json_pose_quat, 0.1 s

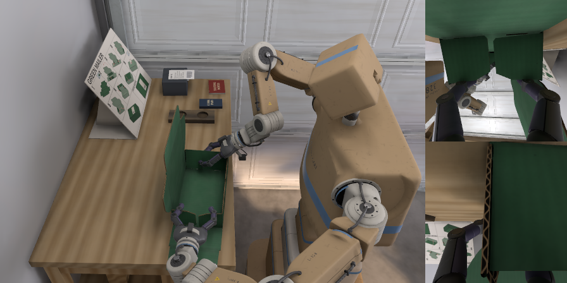R 458 -111 864, 78 0 -62, 1 100 2, 12, tips 0 -16 144, 0 13 144. L 453 135 897, -4 -98 -21, 100 -5 2, 73, tips 0 46 146, 0 -44 146. Base. Camera 361 853 1825, 5 -74 -67, -100 -7 1
{"right": {"position": [0.458, -0.111, 0.864], "rotation": [0.434, 0.009, 0.901, 0.007], "gripper": 0.012, "thumb": [0.000, -0.016, 0.144], "index": [0.000, 0.013, 0.144]}, "left": {"position": [0.453, 0.135, 0.897], "rotation": [0.439, 0.566, 0.533, -0.451], "gripper": 0.073, "thumb": [0.000, 0.046, 0.146], "index": [0.000, -0.044, 0.146]}, "base": [0.000, 0.000, 0.000]}

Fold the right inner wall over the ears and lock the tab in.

{"right": {"position": [0.458, -0.111, 0.852], "rotation": [0.454, 0.007, 0.891, 0.013], "gripper": 0.000, "thumb": [0.000, -0.006, 0.140], "index": [0.000, -0.001, 0.138]}, "left": {"position": [0.452, 0.135, 0.893], "rotation": [0.437, 0.564, 0.536, -0.452], "gripper": 0.072, "thumb": [0.000, 0.045, 0.146]}}
